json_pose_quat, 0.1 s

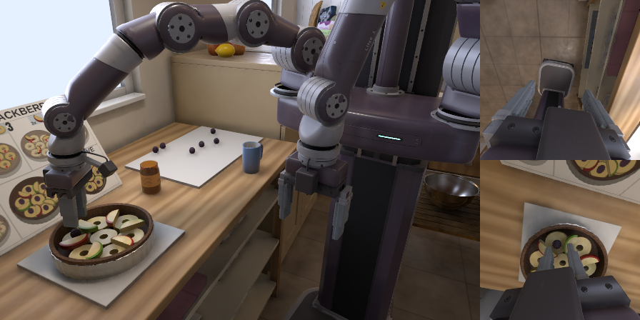R 557 -443 87, 5 -8 -100, -83 -56 1, 29. L 351 2 143, 0 0 -100, 0 -100 0, 94. Base. Camera 849 201 502, -74 -53 -42, -59 81 0
{"right": {"position": [0.557, -0.443, 0.087], "rotation": [0.025, 0.881, -0.470, 0.040], "gripper": 0.029}, "left": {"position": [0.351, 0.002, 0.143], "rotation": [0.000, -1.000, 0.000, 0.001], "gripper": 0.094}, "base": [0.000, 0.000, 0.000]}

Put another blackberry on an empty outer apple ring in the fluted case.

{"right": {"position": [0.521, -0.464, 0.109], "rotation": [0.024, 0.889, -0.456, 0.040]}, "left": {"position": [0.350, 0.002, 0.143], "rotation": [0.000, -1.000, 0.000, 0.000]}}
